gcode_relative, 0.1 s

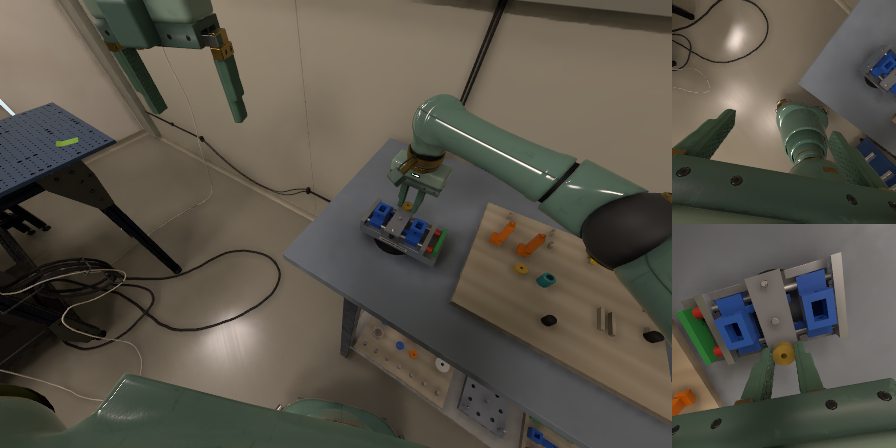R 583 -79 90, 1 0 -100, 41 91 0, 24. L 443 259 358, 0 0 -100, 0 -100 0, 110. Base. Camera 161 15 514, 61 12 -78, 19 -98 0

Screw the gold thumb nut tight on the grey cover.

T1 G91 G1 X0.0 Y0.0 Z0.0 A0.0 B0.0 C-11.4 S0.3
